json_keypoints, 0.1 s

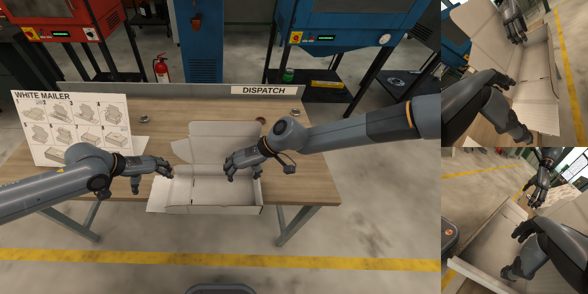R 469 -75 906, 1 -1 -100, 2 100 -1, 66, tips 16 5 123, 27 88 125, 6 88 124, -16 88 121. L 450 225 900, 3 -3 -100, -55 83 -4, 96, tips 17 12 122, 29 -106 124, 6 -107 125, -18 -107 121. Base. Head 0 50. Camera 128 2 1465, 64 0 -77, 0 -100 0
{"right": {"points": [467.6, -73.6, 1025.8, 467.9, -118.2, 906.4, 469.7, -32.0, 905.3], "thumb": [16.3, 5.1, 123.5], "index": [27.3, 87.7, 125.0], "middle": [5.6, 88.0, 124.2], "ring": [-16.3, 88.2, 121.2]}, "left": {"points": [446.7, 228.4, 1019.6, 418.0, 273.5, 897.5, 482.1, 177.0, 901.9], "thumb": [17.2, 12.5, 121.5], "index": [29.0, -105.8, 123.6], "middle": [5.6, -107.0, 124.5], "ring": [-18.0, -107.3, 121.2]}, "base": [0.0, 0.0, 0.000], "head": [0.000, 0.872]}

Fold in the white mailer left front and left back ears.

{"right": {"points": [470.8, -60.6, 993.7, 471.3, -105.3, 874.2, 472.6, -18.8, 873.2], "thumb": [16.5, 5.2, 123.5], "index": [27.0, 88.3, 124.9], "middle": [5.6, 88.2, 124.2], "ring": [-16.2, 87.8, 121.2]}, "left": {"points": [467.2, 260.9, 1009.4, 444.7, 309.1, 887.4, 495.6, 205.4, 891.7], "thumb": [17.2, 12.6, 121.5], "index": [29.5, -105.0, 123.7], "middle": [5.6, -106.8, 125.1], "ring": [-18.4, -106.5, 121.2]}, "base": [-0.1, 0.0, 0.000]}
